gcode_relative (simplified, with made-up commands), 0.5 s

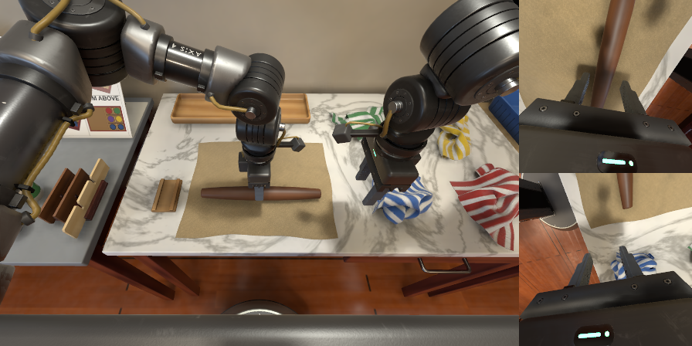R 377 -215 987, 0 0 -100, 100 -1 0, 49. L 449 0 884, 0 0 -100, -100 0 0, 56. Base. Head 0 54. Camera 123 -1 1392, 58 0 -81, 0 -100 0

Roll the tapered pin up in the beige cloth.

T1 G91 G1 X-7.7 Y59.0 Z-54.1 A0.0 B0.0 C0.0 S46.1
T2 G91 G1 X-44.5 Y58.8 Z7.6 A0.0 B0.3 C0.0 S45.6
